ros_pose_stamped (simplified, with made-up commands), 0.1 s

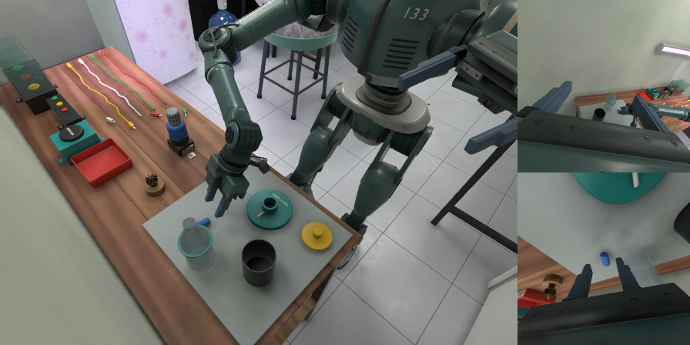R 571 -82 71, 41 -10 -90, 22 98 -1, 44. L 426 231 464, 87 -41 -27, -43 -90 2, 110. Base. Camera 779 278 683, -45 -45 -77, -71 70 1
right_pose: {position: {x: 0.5707, y: -0.0817, z: 0.0714}, orientation: {x: 0.106, y: 0.970, z: -0.029, w: 0.217}}
right_gripper: {position: 0.0436}
left_pose: {position: {x: 0.4260, y: 0.2306, z: 0.4638}, orientation: {x: 0.778, y: -0.169, z: 0.589, w: 0.138}}
left_gripper: {position: 0.1100}
base: {forward: 0.0000, left: 0.0000, turn_left: 0.000}

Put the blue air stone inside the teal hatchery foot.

right_pose: {position: {x: 0.5762, y: -0.0827, z: 0.0544}, orientation: {x: 0.111, y: 0.969, z: -0.030, w: 0.217}}
left_pose: {position: {x: 0.4260, y: 0.2305, z: 0.4638}, orientation: {x: 0.778, y: -0.169, z: 0.589, w: 0.138}}
base: {forward: -0.0002, left: -0.0002, turn_left: 0.000}
